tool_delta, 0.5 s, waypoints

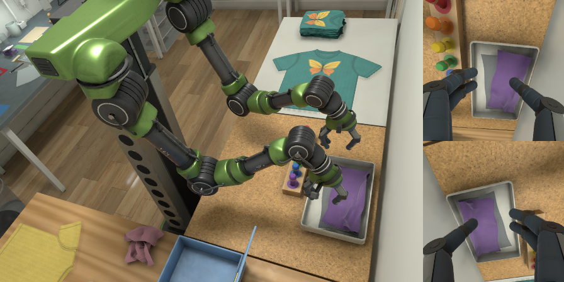R 155 934 556, 0 100 0, -87 0 49, 49, tips 0 -34 146, 12 33 147, -12 33 146. L 243 934 750, -1 100 0, 92 1 -38, 50, tips 0 34 145, 12 -33 147, -12 -33 146. Camera 1096, -15 73 66, 98 20 0

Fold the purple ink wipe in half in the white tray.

R512540479499500491501t500500500i500500500m500501500 L510453479501500500501t500500500i500499500m500500500
